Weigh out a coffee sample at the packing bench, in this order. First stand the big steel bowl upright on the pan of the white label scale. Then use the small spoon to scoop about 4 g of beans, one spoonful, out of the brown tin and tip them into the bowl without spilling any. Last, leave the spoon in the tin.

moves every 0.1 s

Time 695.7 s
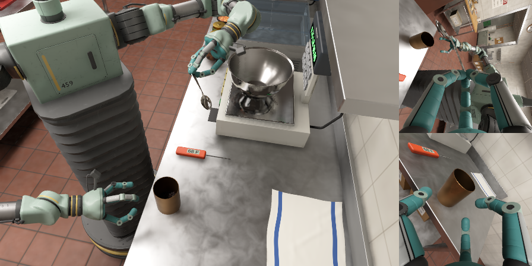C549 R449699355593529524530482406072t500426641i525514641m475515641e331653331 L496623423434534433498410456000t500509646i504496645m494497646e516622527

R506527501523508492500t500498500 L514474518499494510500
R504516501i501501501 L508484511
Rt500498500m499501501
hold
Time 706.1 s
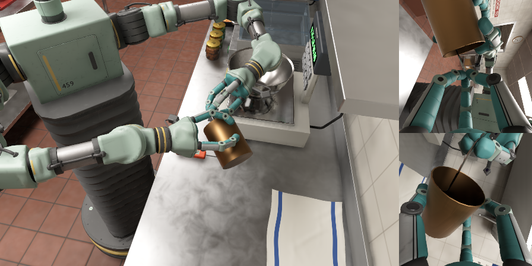C549 R517628364594519528524405481073t500419647i521516648m479515648e393611329 L508632389430524432510410457000t500509646i504496645m494497646e531609496

R496495504495500497500 L503514490486499493500
R496495504495500497500 L502514493484499492500
R496495505494500497500 L501514495482500491500
R496496505494500497500 L500514497480500491500
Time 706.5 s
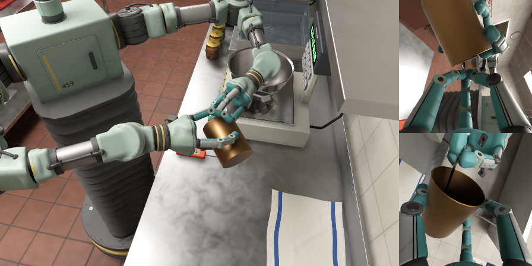C549 R516627365595517527522403487073t500419647i521516648m479515648e393613329 L510637385433518428503404473000t500509646i504496645m494497646e532612495

R496495505494500497500 L499513499479500490500
R496495504493500497500 L498512500478500490500
R496495505493500497500 L498511501478500489500
R496495505494500497500 L498510501479500490500
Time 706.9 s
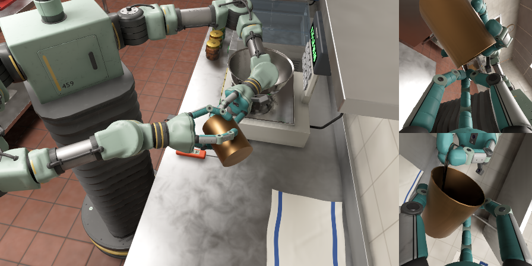C549 R516626366595517526519402493073t500419647i521516648m479515648e393614329 L510640384434510426494400492000t500509646i504496645m494497646e532617495

R496496505495500497500 L497508502481500491500
R497497503 L496505504487500494500
L495501507
R498498500500500500500 L493496510501500501500
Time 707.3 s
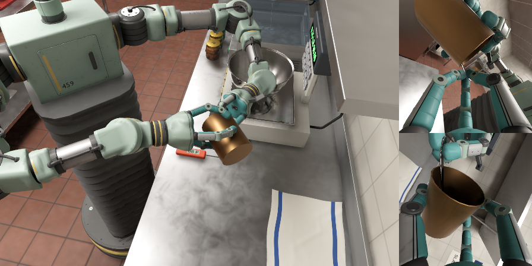C549 R516626367596516525517401498073t500419647i521516648m479515647e392616329 L510643385434501425486402511000t500509646i504496645m494497646e532620495

R498499500502500501500 L492492512508500504500
R499499499503500501500 L493489511513500506500
R499500499503500501500 L494488508516500507500
Re503498500 L497488503516500507500e500488501
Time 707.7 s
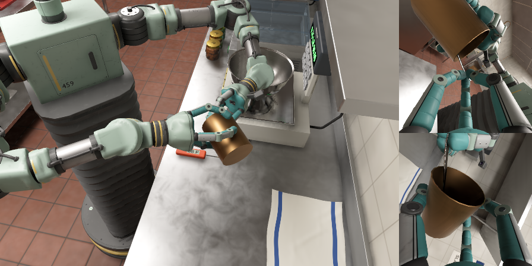C549 R516626367595516526517402496073t500419647i521516648m479515647e393615329 L508641389434505425490400501000t500509646i504496645m494497646e530618499

L499489498515500507500
R498499500501500500500 L501493494511500505500
L502497492
L503502491500500499500
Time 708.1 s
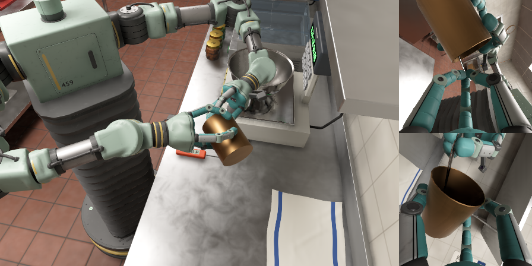C549 R516626366595516526518402495073t500419647i521516648m479515647e393616329 L509639387433511426496401488000t500509646i504496645m494497646e531615498

L503506492494500497500
R498498502499500500500 L502508493488500494500
R497497502 L501510495485500493500
R497497502498500499500 L500510496482500491500
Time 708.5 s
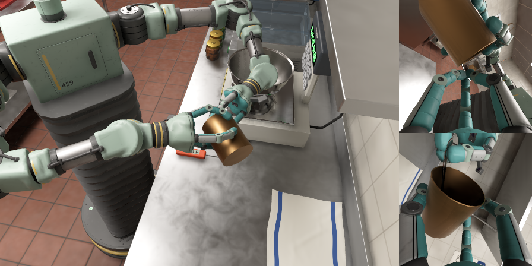C549 R516626366595516526518402495073t500419647i521516648m479515647e393615329 L510641385434508426492400497000t500509646i504496645m494497646e532617495

L499509498482500491500
L498507499483499492500
R498498501501500500500 L498504501486499493500
R499499500503500501500 L497502503489500495500
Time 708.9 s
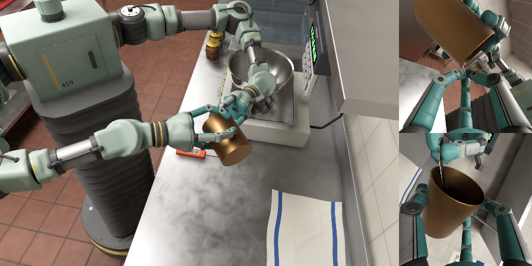C549 R516626367595516525517402496073t500418647i522515648m480515647e392616329 L510644384434500425484402515000t500509646i505497645m494497646e532620494

R499499499504500502500 L495499507
R499500498505500503500 L493498512
R499501497506500503500 L490496517
R499502497507500503500 L488495522500500500500
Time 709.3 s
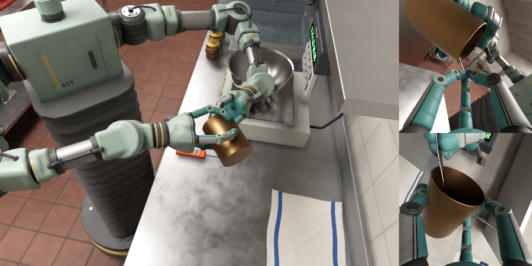C549 R516626366595517526519402493073t500418647i522516648m479515647e393614329 L509644386434497425481404520000t500509646i504496645m494497646e531621496

R500502497507500503500 L486495526501500500500
R500502497507500503500 L484495528
R500502497506500503500 L484495529502500501500
R499502498506500503500 L484495530
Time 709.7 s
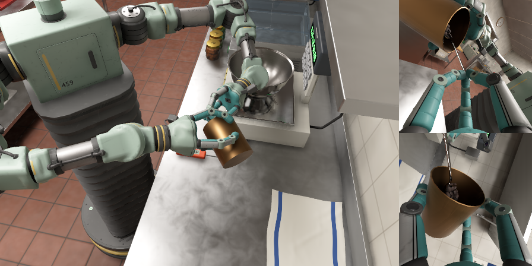C549 R517627365594518528523404485073t500419647i522516648m479515647e393612329 L505643395434498425481404519000t500509646i504496645m494497646e528620504

R499502498505500503500 L485496529
R499501498505500502500 L485496529
R499501498505500502500 L485496528
R499501499505500502500 L485494526
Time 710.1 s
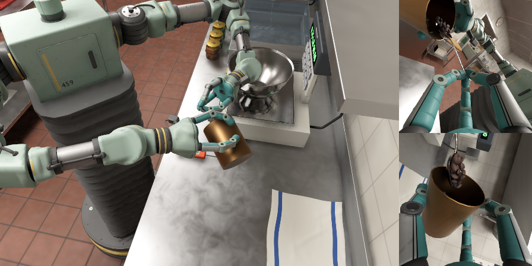C549 R517628364594519529525406479073t500419647i521516648m479515647e393610330 L501642404434498425482403518000t500509646i504496645m494497646e525618513

R498501499504500502500 L486493524501501500500e488498521
R498501499504500502500 L488492521502501501500e488499519
R498501499 L490492518e490500516
R499500500503501501500 L492492514502500501500e492499512
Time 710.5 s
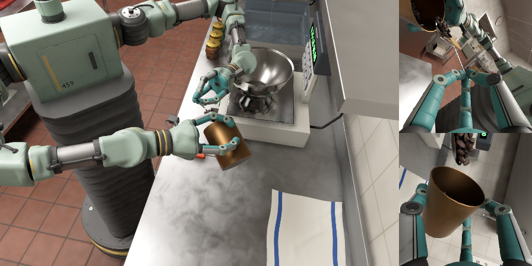C549 R517629363593520530527407475073t500419647i521516648m479515647e394608330 L498640410434499425483403517000t500509646i504496645m494497646e521617520

L494493510e494499508
R498499501 Le497499503
hold
hold
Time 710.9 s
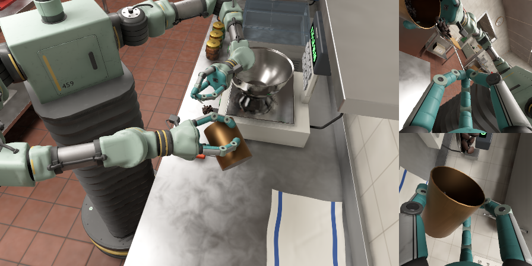C549 R518629363594520529528408473073t500419647i521516648m479515647e394608330 L497639413434499425483403516000t500509646i504496645m494497646e519617522

hold
hold
hold
hold
R498499501501500501500 L499499504
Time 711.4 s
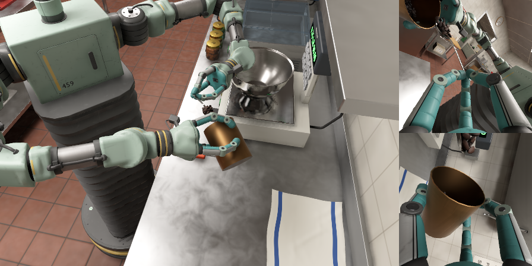C549 R517630363594520529528408473073t500419647i521516648m479515647e394608330 L497639413434499425483403516000t500509646i504496645m494497646e519617522

R498500500502500501500 L501499508500499500500
R499501499504499502500 L503499514500497500500
R499502499506499503500 L506499520500496500500
R499503499507500503500e507483506 L508499528500495500500e482499523
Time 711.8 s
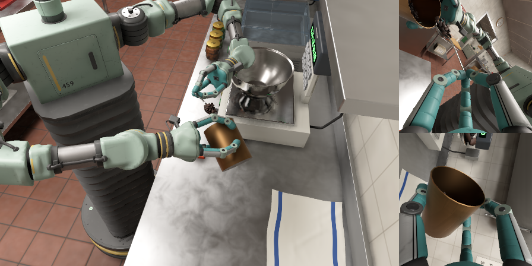C549 R518630363593520531530409470073t500419647i521516648m479515647e394605331 L498639416436499423483403515000t500509646i504496645m494497646e517616525

R499503498507500503500e507485506 L511500535500494499500
R499503498507500503500 L514500542500492499500
R499503498507500503500 L516500547500491499500
R499502498506500503500 L517501552500491500500
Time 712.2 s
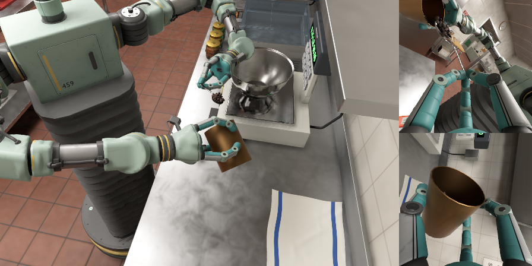C549 R518631362592521532532412464073t500419647i521516648m479515647e396601332 L502640425441500420482403514000t500509646i504496645m494497646e509614535

R498502499505500503500 L518501555500490500500e462496534
L519501557499490500500
R498500500 L520501557499490500500
L520502558499490500500
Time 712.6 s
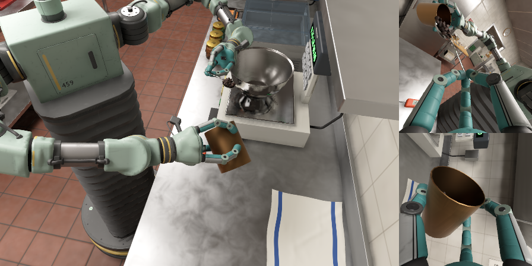C549 R518632362592522533535415460073t500419647i521516648m479515647e397598333 L508640442449499414480403512000t500509646i504496645m494497646e496613545

L519503557500490500500
L519503557500489500500
L519503557500489499500e471505516
Re502499502 L519504558500490499500e471513515
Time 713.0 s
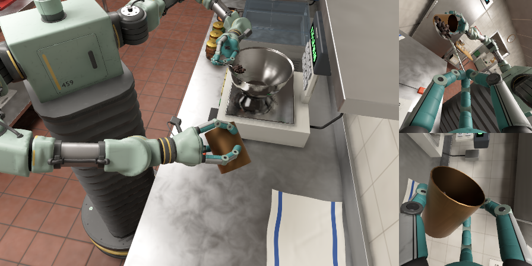C549 R518633361592522533535415460073t500419647i521516648m479515647e397598333 L515642459459499409479403510000t500509646i504496645m494497646e486612552

L520504558499490499500e472521513
Re503499502 L520504558499490500500e475525511
L519505557499489500500
L519505556500490500500
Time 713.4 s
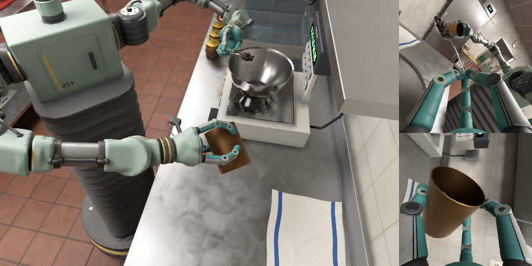C549 R518633361592522533535415460073t500419647i521516648m479515647e397598333 L523643478471499404477403508000t500509646i504496645m494497646e477619556

L518505554500490500500e489515503
L517505549501491501500e493518501
L515504544501492502500e496516500
L513504537503493504500
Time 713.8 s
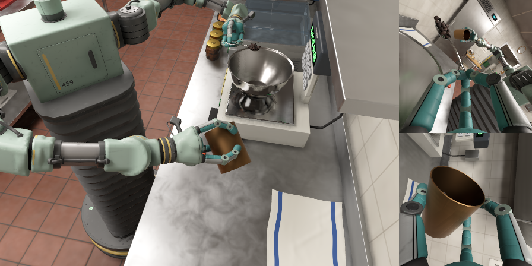C549 R518633361592522533535415460073t500419647i521516648m479515647e397598333 L529645492480499402477403506000t500509646i504496645m494497646e474623557

L510503531504494507500
L508501524506495510500
L506500517508497513500
L505499510510498517500
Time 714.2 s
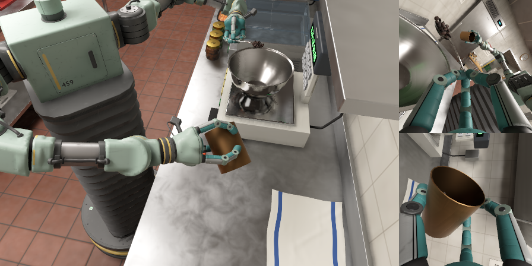C549 R518633361592522533535415460073t500419647i521516648m479515647e397598333 L533647502486503401486401499000t500509646i504496645m494497646e474622557

L503499504512499520500
L504498500514499523500
L505497497516500526500
L507496495517500528500
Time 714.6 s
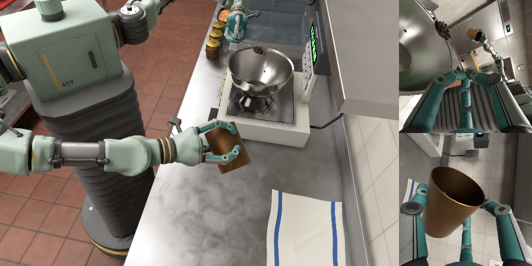C549 R518633361592522533535415460073t500419647i521516648m479515647e397598333 L534647503486512402505401487000t500509646i504496645m494497646e477613556

L509495494517500529500
L511494493518500530500
L512494491518500530500
L513493491517500529500
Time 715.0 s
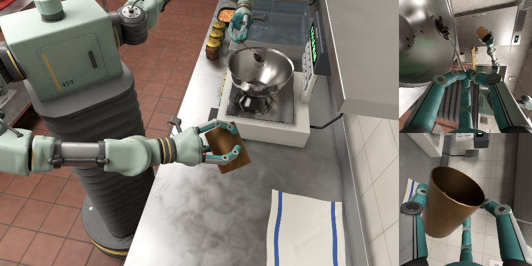C549 R518633361592522533535415460073t500419647i521516648m479515647e397598333 L537646502480525405535411469000t500509646i504496645m494497646e485604552

L514493490516500527500
L513493491514500524500
L511494492512500521500
L509495494510500517500
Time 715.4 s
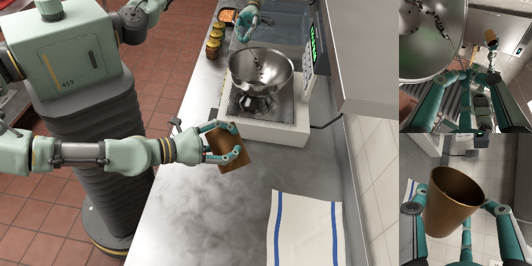C549 R518633361592522533535415460073t500419647i521516648m479515647e397598333 L542645499470534411559433455000t500509646i504496645m494497646e494598545

L506496495508499513500
L504497497505500509500
L501497498503500506500
hold
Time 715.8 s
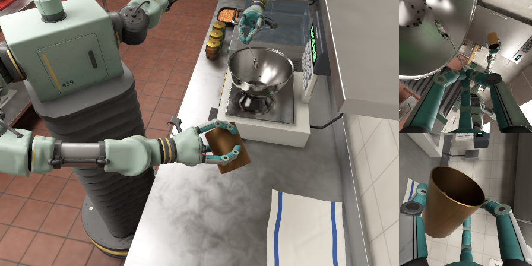C549 R518633361592522533535415460073t500419647i521516648m479515647e397598333 L544644497466537413567444450000t500509646i504496645m494497646e498597542

L499498500501500501500
hold
hold
hold
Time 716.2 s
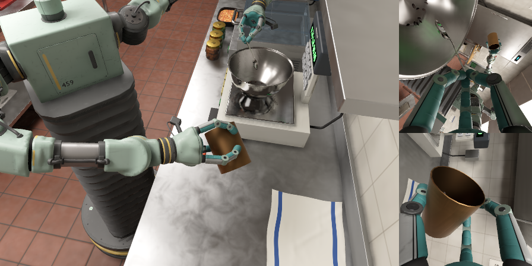C549 R518633361592522533535415460073t500419647i521516648m479515647e397598333 L545644497466537414567446450000t500509646i504496645m494497646e498597542

L498498500
hold
L497497501499500499500
L494492502497500495500
